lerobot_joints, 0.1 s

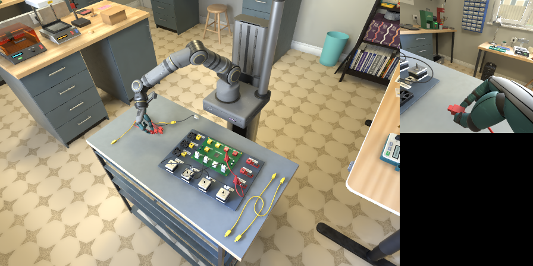R joints 14 40 -24 84 73 66 -61, 557 -113 930, -6 57 -82, 100 8 -1, 3, tips 13 29 104, 13 51 106, 6 38 53. Torso joints 508. Base. Camera 1007 602 1758, -51 -45 -73, -62 78 -5
{"j1.pos": 13.7, "j2.pos": 40.5, "j3.pos": -23.9, "j4.pos": 83.9, "j5.pos": 72.7, "j6.pos": 66.4, "j7.pos": -60.9, "grip.pos": 3, "thumb_x.pos": 12.7, "thumb_y.pos": 28.8, "thumb_z.pos": 104.4, "index_x.pos": 13.2, "index_y.pos": 50.6, "index_z.pos": 105.6, "middle_x.pos": 5.7, "middle_y.pos": 37.7, "middle_z.pos": 53.1, "t1.pos": 508.0, "forward.pos": 0.0, "left.pos": 0.0, "turn_left.pos": 0.0}

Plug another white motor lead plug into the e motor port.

{"j1.pos": 11.1, "j2.pos": 40.6, "j3.pos": -24.1, "j4.pos": 84.3, "j5.pos": 76.9, "j6.pos": 55.9, "j7.pos": -54.6, "grip.pos": 0, "thumb_x.pos": 14.6, "thumb_y.pos": 42.8, "thumb_z.pos": 99.4, "index_x.pos": 15.4, "index_y.pos": 36.8, "index_z.pos": 100.6, "middle_x.pos": 5.7, "middle_y.pos": 37.7, "middle_z.pos": 52.9, "t1.pos": 508.0, "forward.pos": 0.0, "left.pos": 0.0, "turn_left.pos": 0.0}
